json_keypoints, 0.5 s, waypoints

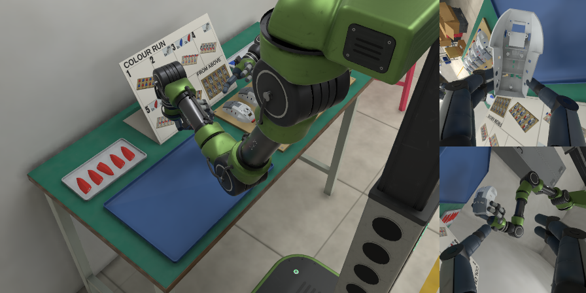R 524 -188 171, -38 91 15, -62 -37 69, 73, tips 0 -46 146, 12 45 147, -12 45 147. L 528 -19 118, -24 -62 -75, 47 60 -65, 47, tips 0 32 145, 12 -33 146, -12 -32 146. Base. Camera -189 753 1050, 45 -55 -70, -77 -64 0
{"right": {"points": [569.4, -298.3, 153.1, 553.3, -171.4, 138.4, 495.5, -205.6, 203.3], "thumb": [0.0, -46.0, 145.5], "index": [11.5, 44.5, 146.6], "middle": [-11.5, 44.6, 146.6]}, "left": {"points": [556.5, 55.3, 207.7, 543.6, 1.0, 96.3, 512.4, -39.4, 139.9], "thumb": [0.0, 31.5, 144.7], "index": [11.5, -33.2, 146.3], "middle": [-11.5, -32.3, 146.4]}, "base": [0.0, 0.0, 0.000]}

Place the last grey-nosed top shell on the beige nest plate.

{"right": {"points": [569.4, -298.1, 153.1, 553.5, -171.0, 138.2, 495.2, -205.6, 203.6], "thumb": [0.0, -46.8, 145.4], "index": [11.5, 44.8, 146.6], "middle": [-11.5, 44.5, 146.5]}, "left": {"points": [536.5, 47.2, 183.4, 516.9, -43.4, 102.9, 521.5, -69.3, 147.6], "thumb": [0.0, 11.1, 139.5], "index": [11.5, -13.5, 141.4], "middle": [-11.5, -14.6, 142.4]}, "base": [0.0, 0.1, 0.000]}
